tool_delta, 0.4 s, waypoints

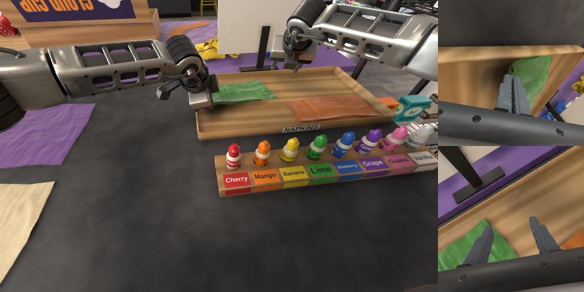R 209 273 583, 13 77 62, 98 0 -21, 58. L -29 327 471, 19 83 52, -11 -51 86, 2. Base. Head -8 48. Camera 367, 0 74 67, 100 0 0

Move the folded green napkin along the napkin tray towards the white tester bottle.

L501491504497500501498 E499499
